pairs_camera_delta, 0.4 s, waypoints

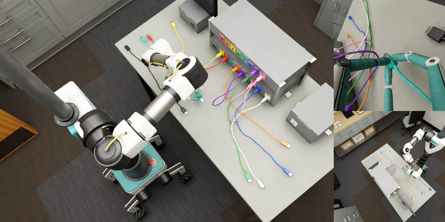R 152 -67 1494, 62 75 24, -26 -9 96, 6, tips 0 -5 196, 11 3 198, -11 4 198. Base. Camera 1428, -15 -36 -92

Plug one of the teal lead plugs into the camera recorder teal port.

position x=+32 y=-64 z=-33 rotation rx=-5.3 ry=-9.7 rz=-27.4 grip=+8 thumb thumb_x=+0 thumb_y=+12 thumb_z=-4 index index_x=-28 index_y=-10 index_z=-12 middle middle_x=+27 middle_y=-10 middle_z=-12 | base forward=+0 left=+0 turn_left=+0.0
